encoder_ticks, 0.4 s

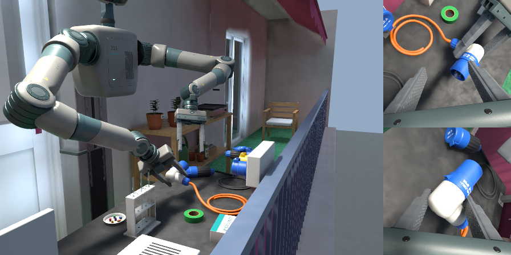R joints 49 55 -94 114 -115 21 -68, 462 -117 77, 19 71 -68, 76 33 56, 64. L joints 82 27 -113 125 42 -51 67, 484 -31 178, 24 -46 -86, -76 -63 13, 80. Torso joints 882. Camera 996 -1081 483, -43 88 -18, 90 44 0
2610,2674,973,3348,744,2282,1273,64,2979,2350,759,3468,2526,1468,2813,80,882

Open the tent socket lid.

2577,2684,990,3309,1168,2178,1045,54,3028,2270,808,3372,2684,1356,2941,80,883
